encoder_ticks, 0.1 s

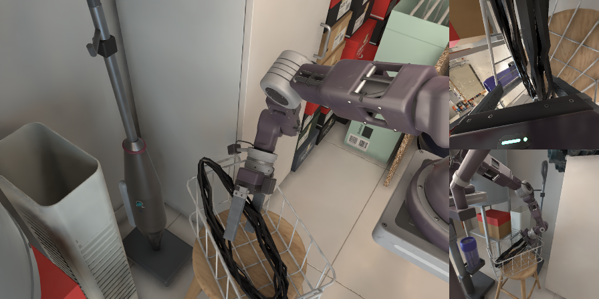R joints 18 112 -31 63 -106 -73 -86, 419 -43 577, -19 68 -71, -2 -72 -69, 110. Camera 195 368 1355, 38 -56 -74, -81 -58 3
2252,3317,1697,2764,841,1220,1072,110

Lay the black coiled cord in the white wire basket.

2253,3268,1688,2819,826,1206,1053,110
